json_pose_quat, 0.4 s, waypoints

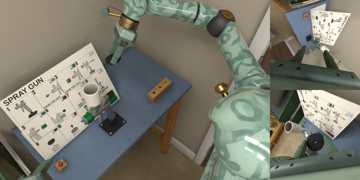R 590 -239 320, 20 52 -83, 64 -71 -29, 57. L 476 195 326, 39 -66 -64, 59 -35 73, 60. Base. Camera 200 260 905, 32 -54 -78, -86 -51 0
{"right": {"position": [0.590, -0.239, 0.320], "rotation": [0.226, -0.905, -0.309, -0.186], "gripper": 0.057}, "left": {"position": [0.476, 0.195, 0.326], "rotation": [0.422, 0.821, 0.382, 0.043], "gripper": 0.060}, "base": [0.000, 0.000, 0.000]}

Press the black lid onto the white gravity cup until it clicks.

{"right": {"position": [0.540, -0.169, 0.369], "rotation": [0.179, -0.867, -0.394, -0.248], "gripper": 0.047}, "left": {"position": [0.475, 0.195, 0.325], "rotation": [0.421, 0.821, 0.382, 0.044]}}
